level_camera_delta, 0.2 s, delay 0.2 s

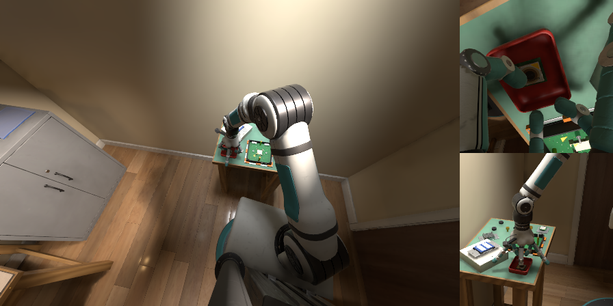R 11 797 495, 0 100 0, 100 0 6, 44, tips 0 -30 132, 109 -35 133, 18 24 132, -18 25 132, -106 -35 135. Camera 834, 0 86 51, 100 0 0

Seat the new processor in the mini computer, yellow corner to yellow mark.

R587477478500454500501t500500500i504499496m499499500r500500500l496499496
